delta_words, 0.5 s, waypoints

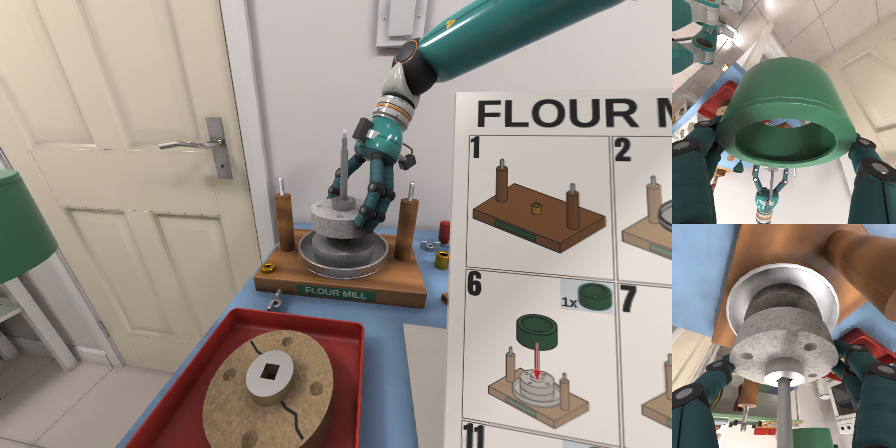R 18 129 355, -43 88 -21, 45 1 -89, 101, tips 0 -59 146, 12 58 147, -12 59 147. L -295 43 122, 37 87 33, -66 -1 75, 125, tips 0 74 145, 12 -68 147, -12 -69 147. Base. Head -14 24. Camera 1066, 0 41 91, 100 0 0

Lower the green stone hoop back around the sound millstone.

R down 25 tipaway 0 close 15t500539497i500469499m500469499 L up 1 near 1 tipaway 0 close 15t500462506i500528504m500543503 B500500500
